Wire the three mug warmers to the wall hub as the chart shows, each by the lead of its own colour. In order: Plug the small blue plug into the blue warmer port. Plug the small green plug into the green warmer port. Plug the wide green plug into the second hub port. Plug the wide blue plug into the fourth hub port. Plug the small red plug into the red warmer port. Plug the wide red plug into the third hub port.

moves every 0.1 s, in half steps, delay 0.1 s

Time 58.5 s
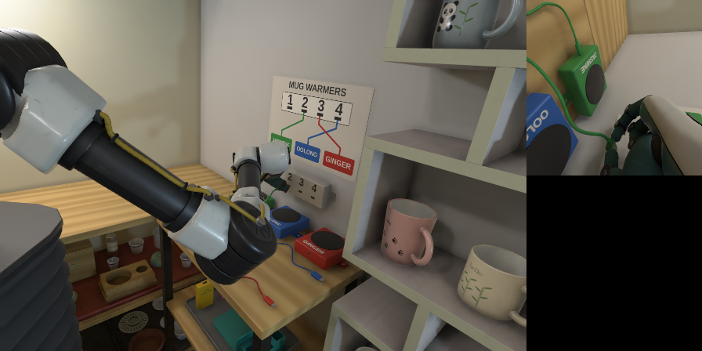C521 R518588458557570544438500579004t518532607i519557609m507546562r490544556l478542551e491561341

hold
hold
hold
hold
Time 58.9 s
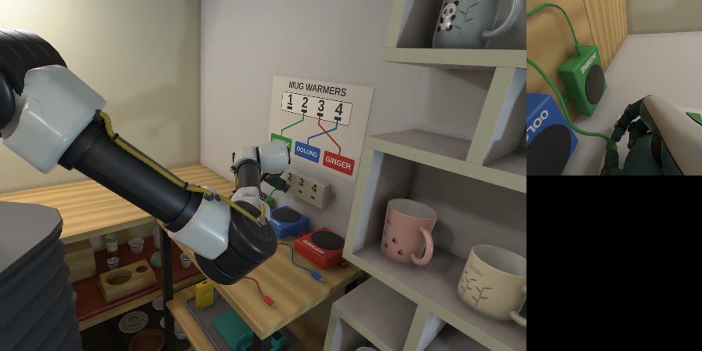C521 R518587458557570544439500579004t518532607i519557609m507546563r490544556l478542551e492561341

hold
hold
hold
hold
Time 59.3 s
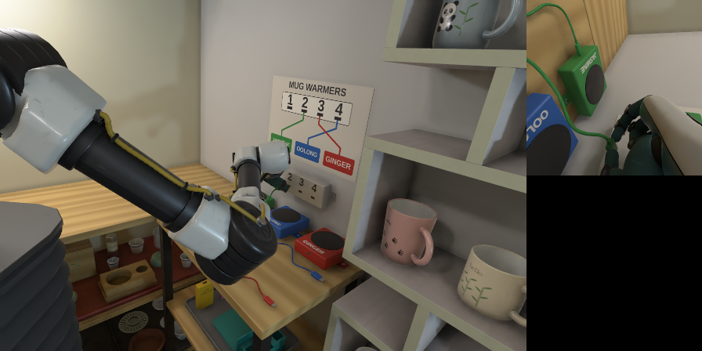C521 R518587458557570544438500579004t518532607i519557609m507546563r490544556l478542551e492561341

R504494499496500499500
R508494501492502499500
R511492504492504499500
R509494505494504500500
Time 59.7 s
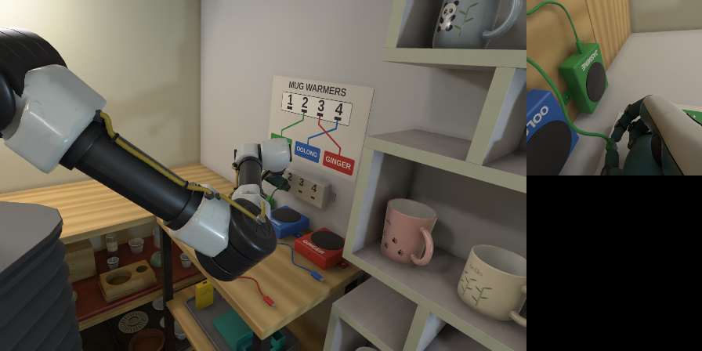C521 R519587458557571541439503579004t518532607i519557609m507546563r490544556l478542551e491561343

R505496504496502499500
R502496501
R500496500
R502494501
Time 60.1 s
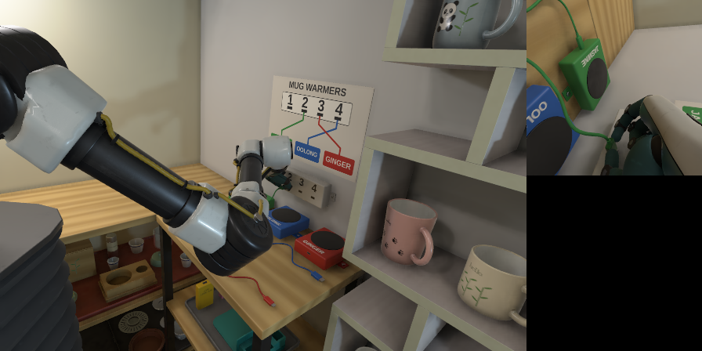C521 R521587459558572539440505580004t518532607i519557609m507546563r490544556l478542551e490561346

hold
R504496501t500506495i501488493
Rt501508494i502486492
Rt500510493i503485491
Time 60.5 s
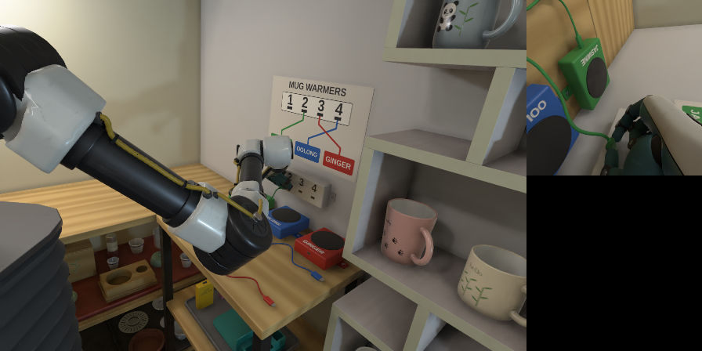C521 R521587459558572539440505580004t518532607i518558609m507546563r490544556l478542551e490561346

R502496501t500512492i504483490
Rt500514491i504481488
Rt500514490i504481487
R503496499501496498500
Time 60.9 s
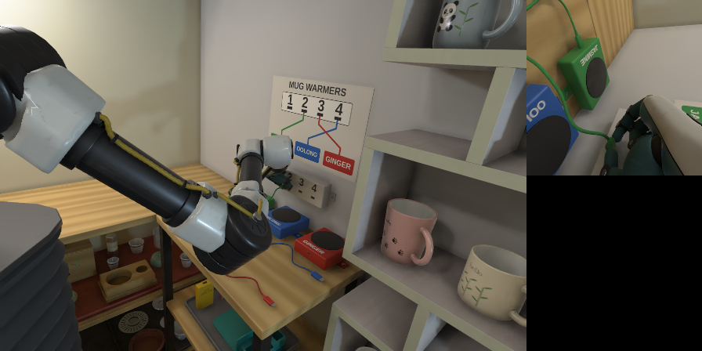C521 R521587459558572539440505580004t518532607i518558609m507546563r490544556l478542551e490561346

R504496499503490497500
R505498497504488495500
R506500500507488492500
R506500500508494488500
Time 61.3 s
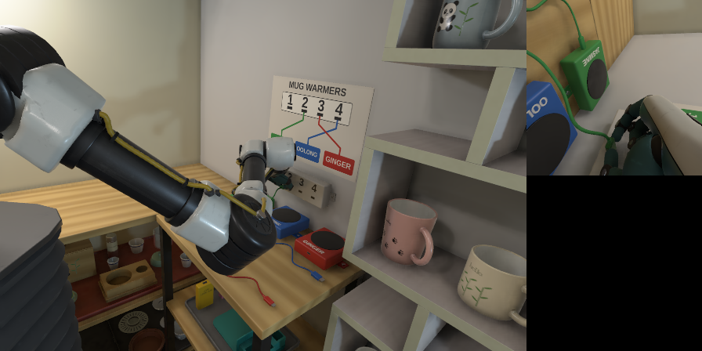C521 R521587459557570544435505576004t518532607i519558609m507546563r490544556l478542551e492560345

R506500502510500489500
R505502504509508490500
R504500506507514492500
R504500508504516495500
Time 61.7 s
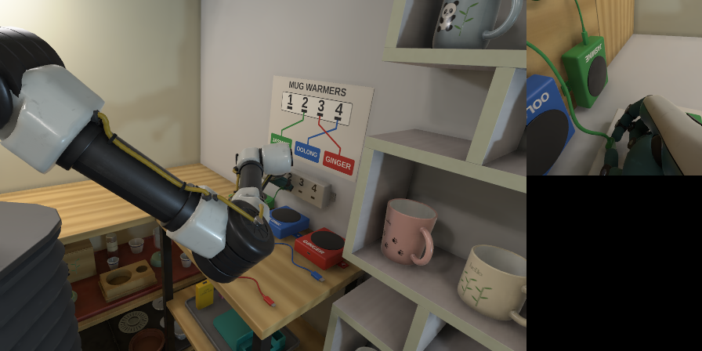C521 R522587460562563547437504577004t518532607i519558609m507546563r490544556l478542551e491562342

R505496510502518501500
R506496508498516506500
R508494509493512508500
R508496507491506510500
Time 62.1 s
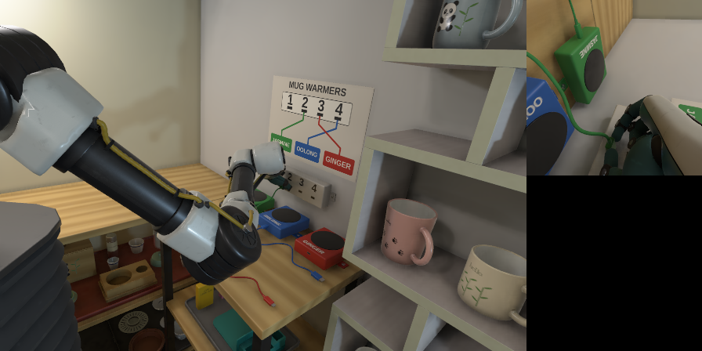C521 R521587460566564540446504584004t519532607i519558609m507546563r490544556l478542551e487566345

R511496506492500510500
R511496504493494508500
R513496504494488506500
R513496504497486503500
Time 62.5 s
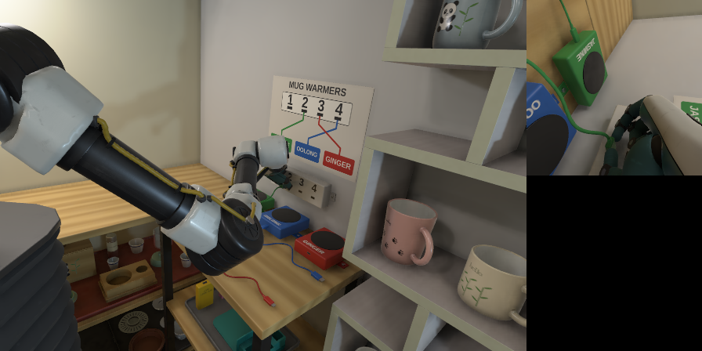C521 R522587460561570537444505583004t519532606i519558609m507546563r490544556l478542551e487564348

R511498504499492502500
hold
hold
R504498501t499512495i502485492
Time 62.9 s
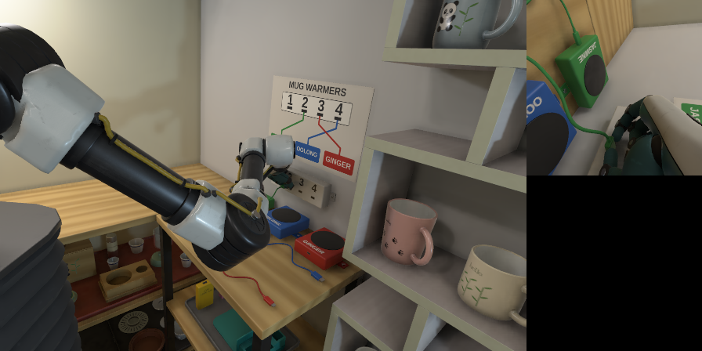C521 R522587461558572539440504580004t519532606i519558609m507546563r490544556l478542551e490561348

R499496497t500504498i501494498
R494498494502498501500t500499500i500501500
R487500489504496501500t500496499i499503499
R480500483506494502500t500494499i499506499
